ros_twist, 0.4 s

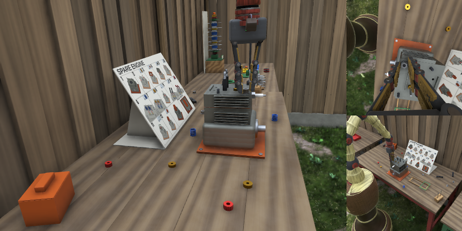R 491 -7 203, 0 0 -100, 98 22 0, 21. Base. Camera 446 755 381, 32 -89 -33, -95 -31 -7

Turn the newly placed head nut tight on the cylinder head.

twist: {linear: {x: 0.001, y: 0.000, z: 0.000}, angular: {x: 0.01, y: 0.02, z: 2.06}}
gripper: {position: 0.021}
cmd_vel: {linear: {x: 0.000, y: 0.000}, angular: {z: 0.000}}
